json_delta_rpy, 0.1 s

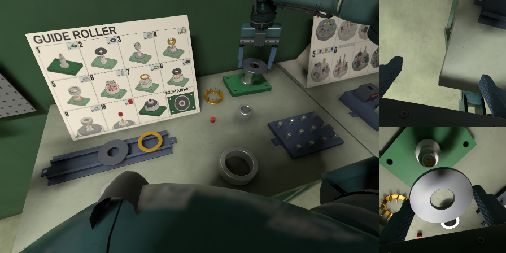R 552 -392 126, -13 -6 -99, -54 -83 12, 83. L 299 352 146, 0 0 -100, 0 -100 0, 110. Base. Head -17 52. Camera 102 -23 466, 59 -18 -78, -29 -96 0

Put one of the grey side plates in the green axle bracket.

{"right": {"position": {"x": 10.3, "y": -5.5, "z": -0.7}, "rotation": {"roll": -0.2, "pitch": 0.7, "yaw": 3.2}, "grip": 0.62}}
